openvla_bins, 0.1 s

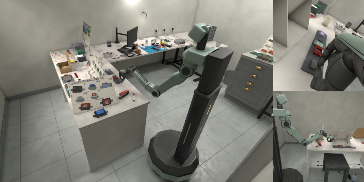R -181 -140 1780, -27 71 65, -47 -68 56, 3, tips 22 40 129, 24 70 131, 8 54 77, -14 51 69. Base. Camera 1019, 4 -81 -58

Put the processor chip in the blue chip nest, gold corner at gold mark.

139 126 114 133 124 134 0 128 128 128 128 128 128 128 128 128 128 128 128 128 128 128
